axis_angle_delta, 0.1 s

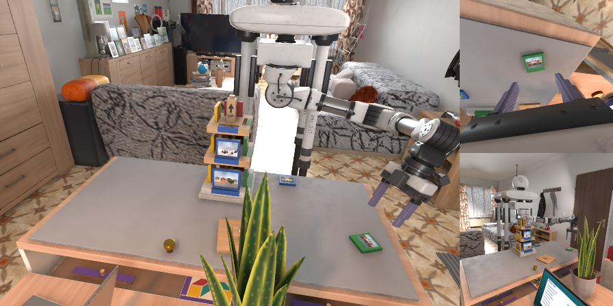R 696 290 118, 16 -34 -93, 90 43 0, 74. Base. Camera 1321 -32 568, -88 -13 -46, -16 99 3

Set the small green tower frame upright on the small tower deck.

position: 0.7 -1.6 -3.0; rotation: 0.04 0.12 -0.99 4.0
base: 0.0 0.0 0.0
